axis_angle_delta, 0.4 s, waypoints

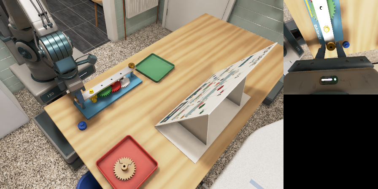R 438 -28 89, 1 1 -100, 98 -21 0, 34. Base. Camera 885 -177 617, -41 47 -78, 74 68 1

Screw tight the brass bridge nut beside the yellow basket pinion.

position: -0.1 -0.1 0.0; rotation: 0.00 -0.01 1.00 54.1
base: 0.0 0.0 0.0
